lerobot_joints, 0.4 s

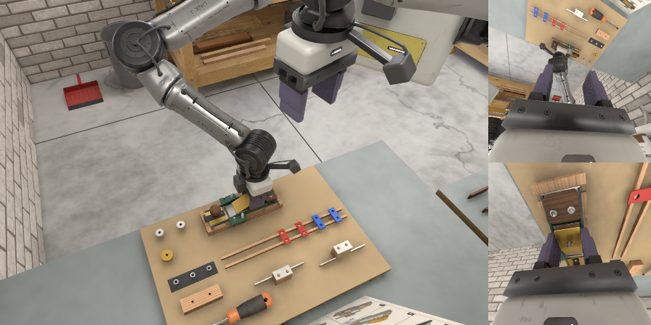R joints 74 33 -117 117 59 -67 -51, 360 -125 76, 1 -1 -100, 57 82 -1, 37. L joints 118 17 -95 101 117 -89 -29, 439 -1 502, 0 0 -100, 93 -36 0, 52. Torso joints 463. Base. Camera 807 115 808, -56 -33 -76, -52 86 0
{"right_j1.pos": 73.5, "right_j2.pos": 33.2, "right_j3.pos": -116.8, "right_j4.pos": 117.0, "right_j5.pos": 58.6, "right_j6.pos": -67.1, "right_j7.pos": -51.1, "right_grip.pos": 39, "left_j1.pos": 117.9, "left_j2.pos": 17.4, "left_j3.pos": -95.3, "left_j4.pos": 101.0, "left_j5.pos": 116.6, "left_j6.pos": -88.5, "left_j7.pos": -29.2, "left_grip.pos": 55, "t1.pos": 463.3, "forward.pos": 0.0, "left.pos": 0.0, "turn_left.pos": 0.0}

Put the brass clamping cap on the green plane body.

{"right_j1.pos": 73.2, "right_j2.pos": 33.2, "right_j3.pos": -116.9, "right_j4.pos": 116.8, "right_j5.pos": 58.3, "right_j6.pos": -66.8, "right_j7.pos": -51.1, "right_grip.pos": 55, "left_j1.pos": 117.9, "left_j2.pos": 17.4, "left_j3.pos": -95.3, "left_j4.pos": 101.0, "left_j5.pos": 116.6, "left_j6.pos": -88.5, "left_j7.pos": -29.2, "left_grip.pos": 55, "t1.pos": 463.4, "forward.pos": 0.0, "left.pos": 0.1, "turn_left.pos": 0.0}
